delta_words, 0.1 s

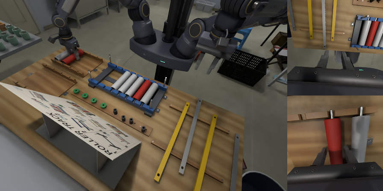R -417 537 743, 0 100 0, -88 0 48, 50. L 251 312 401, 0 100 0, -88 0 48, 36. Camera 1372, 5 77 63, 100 -7 0

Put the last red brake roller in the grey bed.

R right 0 tipaway 0 L right 0
